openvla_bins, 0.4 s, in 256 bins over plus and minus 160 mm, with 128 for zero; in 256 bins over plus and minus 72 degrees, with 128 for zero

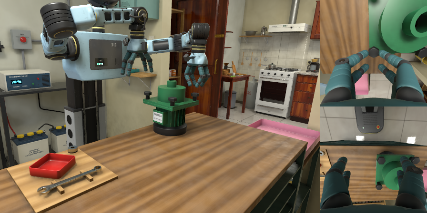R -97 -155 975, -2 94 33, 68 -23 70, 112, tips 19 -66 131, 19 66 131, -19 66 131, -19 -66 131. L 159 -102 1001, -3 97 25, -71 -20 68, 21, tips 19 19 131, 19 -19 131, -19 -19 131, -19 19 131. Base. Camera 1253, 3 -97 -25

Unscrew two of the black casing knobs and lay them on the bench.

128 129 131 125 129 128 255 128 128 128 128 128 128 128 128 128 128 128 128 128 128 128 128 128 128 50 128 128 128 128 128 128 128 128 128 128 128 128 128 128 128
